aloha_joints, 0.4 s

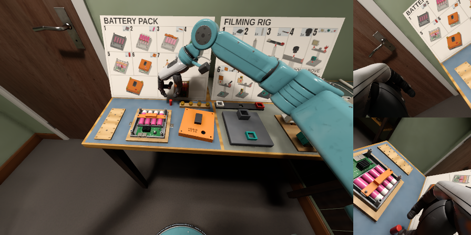R joints 103 25 -66 81 93 -74 -21, 622 -45 55, 0 -1 -100, 26 97 0, 13, tips 15 27 124, 15 66 125, 6 43 74. L joints 150 75 -85 121 94 -96 46, 479 327 216, 0 0 -100, -100 1 0, 29, tips 15 -16 125, 16 -77 126, 7 -44 74. Torso joints 97. Base. Head -9 49. Camera 249 -12 342, 65 -10 -75, -16 -99 0
[2.612, 1.307, -1.483, 2.117, 1.648, -1.672, 0.809, 0.30, 0.015, -0.016, 0.125, 0.016, -0.077, 0.126, 0.007, -0.044, 0.074, 1.795, 0.437, -1.160, 1.420, 1.621, -1.299, -0.375, 0.13, 0.015, 0.027, 0.124, 0.015, 0.066, 0.125, 0.006, 0.043, 0.074, 0.097, 0.000, 0.000, 0.000, -0.156, 0.849]

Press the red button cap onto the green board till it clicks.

[2.610, 1.308, -1.485, 2.119, 1.647, -1.670, 0.810, 0.30, 0.015, -0.016, 0.125, 0.016, -0.077, 0.126, 0.007, -0.043, 0.073, 1.760, 0.452, -1.192, 1.442, 1.603, -1.249, -0.374, 0.13, 0.015, 0.027, 0.124, 0.015, 0.066, 0.126, 0.006, 0.043, 0.074, 0.098, 0.000, 0.000, 0.000, -0.157, 0.849]
